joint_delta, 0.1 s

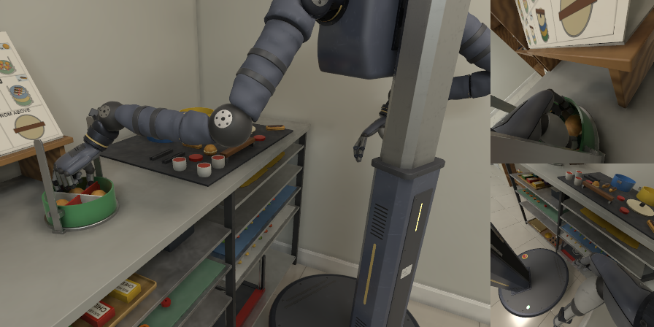R joints -52 30 1 130 49 -63 -34, 119 -201 810, -38 7 -92, 63 74 -21, 96, tips 15 -12 123, 21 106 124, 4 106 125, -13 107 122, -28 104 102. L joints -8 36 34 77 1 -67 68, 331 727 840, 11 6 -99, 7 -100 -5, 30, tips 14 -14 124, 15 -75 126, 6 -44 66, -10 -42 59, -22 -40 54. Torso joints 798. Base. Camera -576 800 1253, 77 -51 -39, -55 -84 0

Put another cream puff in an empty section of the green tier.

R499500501500501501499500t500500500i500500500m500500500r500500500l500500500 L492501508519505485496506t497505500i499497500m500500500r500501501l500500500 B500500500
